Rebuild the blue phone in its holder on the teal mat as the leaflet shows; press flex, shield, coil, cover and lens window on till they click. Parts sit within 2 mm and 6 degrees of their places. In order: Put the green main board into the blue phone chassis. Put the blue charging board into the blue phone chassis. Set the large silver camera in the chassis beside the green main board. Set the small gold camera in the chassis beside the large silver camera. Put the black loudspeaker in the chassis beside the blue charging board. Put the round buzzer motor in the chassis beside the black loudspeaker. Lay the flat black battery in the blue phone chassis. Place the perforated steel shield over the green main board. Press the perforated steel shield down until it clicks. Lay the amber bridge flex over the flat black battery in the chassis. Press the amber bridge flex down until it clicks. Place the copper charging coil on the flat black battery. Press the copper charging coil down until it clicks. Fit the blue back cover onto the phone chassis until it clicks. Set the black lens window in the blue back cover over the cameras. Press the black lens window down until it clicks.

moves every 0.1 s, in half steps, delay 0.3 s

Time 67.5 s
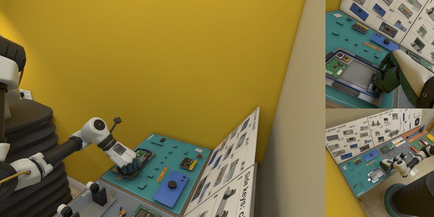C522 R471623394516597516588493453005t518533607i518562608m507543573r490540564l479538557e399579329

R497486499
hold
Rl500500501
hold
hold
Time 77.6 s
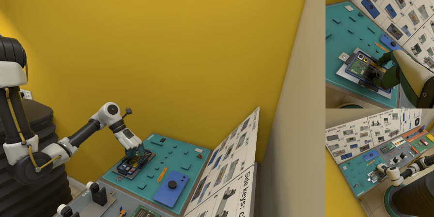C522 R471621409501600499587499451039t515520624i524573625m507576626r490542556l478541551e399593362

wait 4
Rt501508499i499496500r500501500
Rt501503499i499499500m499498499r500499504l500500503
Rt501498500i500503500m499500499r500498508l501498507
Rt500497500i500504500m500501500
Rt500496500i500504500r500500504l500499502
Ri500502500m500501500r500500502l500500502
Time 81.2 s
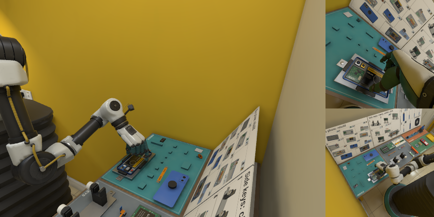C522 R479616410502600503588499452051t515501625i515591625m506544574r490540566l478539559e408591360

R609504540516494492500t501511487i500497492
R609506540516494492500t500506493i500497498
R609508540516494492500t500503498
R611510539516494492500t500502499i500499500
R609514540514494493500t500505499i500497499m500500498r500500498l501500498
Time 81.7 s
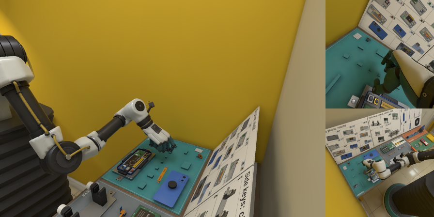C522 R506617420507599515590500457028t516518607i516577607m506544574r490540566l478539559e425585365

R608516538514494493500t500501500i500498500m500500499r499500500l501500500
R605518538514496493500t500502499i500496499m500500498r500500499l500500499
R598522535513496491500t500498500i500501500m500500501r500500501l500500501
R578528529512496492500
R551528521508496494500
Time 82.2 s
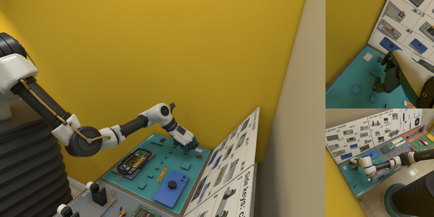C522 R533621429510596527592501461022t516521606i517573607m506544573r490540565l479539559e438579380

R522518511
hold
hold
hold
hold
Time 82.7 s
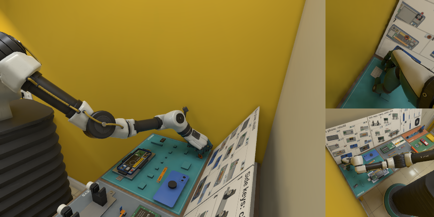C522 R546627434513594533593500463025t516519606i517574607m506544574r490540566l479539559e443572392

hold
R497496499
R496496498
hold
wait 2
R499502506
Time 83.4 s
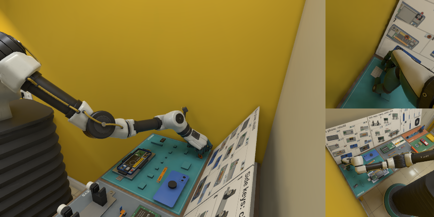C522 R545627434513593533593500463025t516519606i517574607m506544574r490540566l479539559e443573392

R502510513
R502514513
R500512507
hold
R496500498
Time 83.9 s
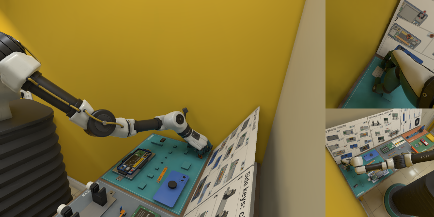C522 R546629436513593533593500463025t516519606i517574607m506544574r490540566l479539559e444571395

hold
Rt501504500i501496501
hold
Ri500495500
Rt500502500i500495500
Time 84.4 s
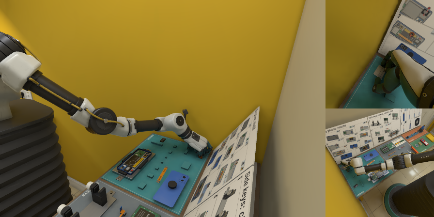C522 R546630436513593533593500463023t516520606i517573607m506544574r490540566l479539559e444571396

Rt500497500i500499500
Rt500500499i501497498m500500499r500500499l500500499
Rt500502499m500500497r500500497l501500497
Rt500504499i500496499
R496494501m500500497r500500497l501500497
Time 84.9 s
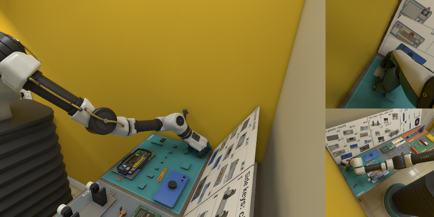C522 R546630436513593533593500463020t517521606i517569607m506544574r490540566l479539559e444571396

R497490499m500500497r500500497
R497482499i501495498m500500497l500500498
R497474499m500500497r500500497l500501498
R494476499
Rm500500497r500501498l500501498
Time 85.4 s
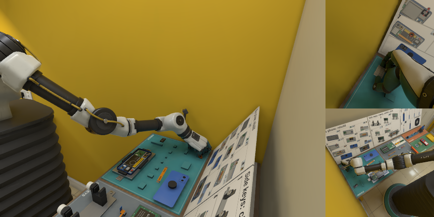C522 R546629436513593533593500463019t517523606i517570608m506544569r490540561l479539555e444571396

hold
hold
R479482497m500501499r500501499l500501499
R454470493
R422466488
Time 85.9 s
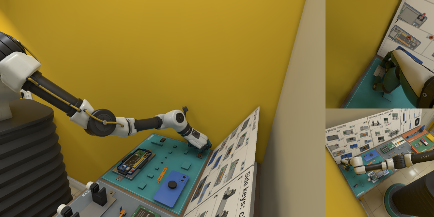C522 R546627436513594533593500463019t517523607i517569608m506544565r490541558l479541552e443571394

R402474484
R391482485501498502500
R389488483
R389490486
R389494486499500503500
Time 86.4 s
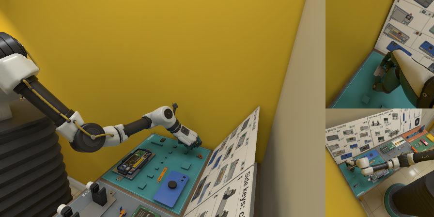C522 R531622434514593533593499463019t517523607i517569608m506545564r490542558l478541552e436579381

R388496484
R388498484499498503500
R388500484
R389504486
R397508487502500503500
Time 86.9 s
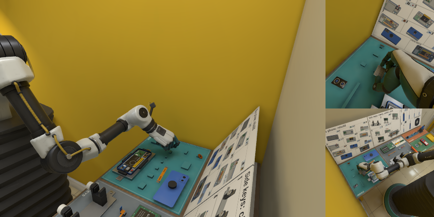C522 R502620429512594533593501464019t517523607i517569608m506545564r490542558l478541552e419588363

R406510489
R428512491
R449514493498498501500
R474510498
hold
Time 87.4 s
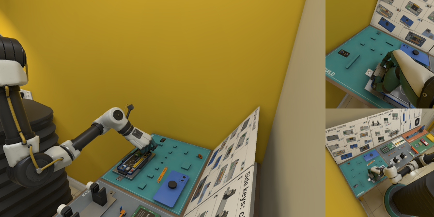C522 R479622426511593534593502464019t517523607i517569608m506545564r490542558l478541552e399592357

hold
hold
hold
hold
R499498503
hold
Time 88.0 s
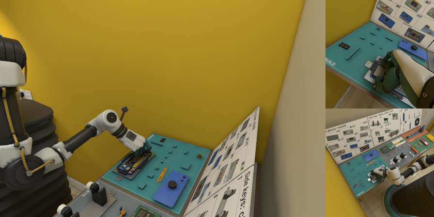C522 R476624425510594534594502465019t517523607i517569608m506545564r490542558l478541552e396592357

R501500504
hold
R499498503
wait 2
R498500501500502500500
hold
R498502501
hold
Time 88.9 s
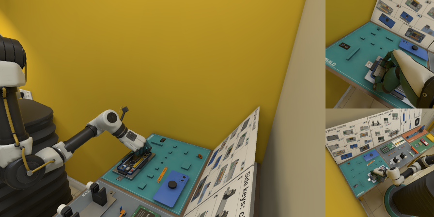C522 R476624426510594534594502465019t517523607i517569608m506545564r490542558l478541552e396593357

hold
R499498503
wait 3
R498498501
hold
hold
Rt500501499i500497499
Rt501500500i500499500
Rt500498500i500502500
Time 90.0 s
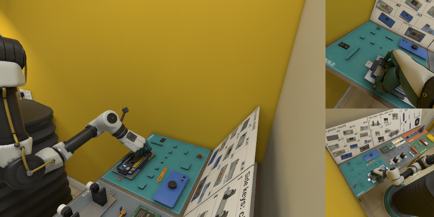C522 R476625426510594534593502464019t517523607i517569608m506545564r490542558l478541552e396593358

Rt500497500i500503500
Rt499498500i499504500m500500502r500500501l500499501
Rm500499505r500498503l501498503
R499496503i500501500m500499507r500499506l501497503
R499492503m500500506l500499505
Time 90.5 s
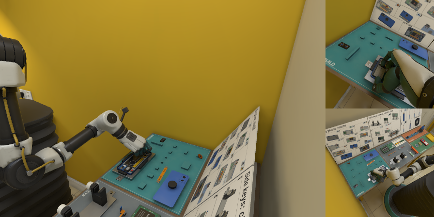C522 R476625426511594534593502464023t517520607i517572608m506545565r490542558l478541552e396593358

R498484497t501512500i501488500m500500505r500500505l500500505
R495478489i501488500
R493480486t501510500i501492500
Rt501505500i501496500
Rt500496500i500498499
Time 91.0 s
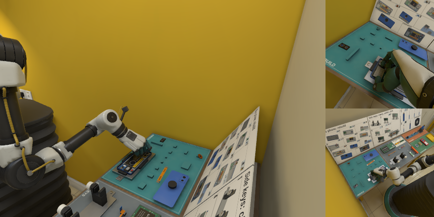C522 R476623425511594534593502464010t517529607i517565608m506544574r490540565l479539559e396592356

Rt500495499i501495498m500500498r500500498l500500498
Rt500500499i500499500m500500501r499500500l500500501
Rm500500501l500500501
R497498502498500501500t500504500r500500501
R494498506488500508500t500501500i500498499
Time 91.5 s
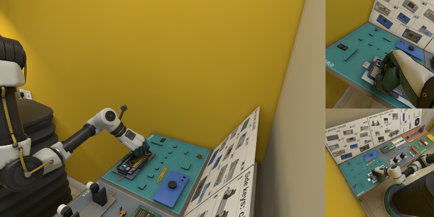C522 R475622423511594534593502464007t517529606i518559607m506543573r490540565l479539558e396592355

R492500510476498518500t500501501i500500499
R491504516467498527500t500501500
R491508516464496529500i500501501
R491510516469496526500i500500501
R493510512478496517500
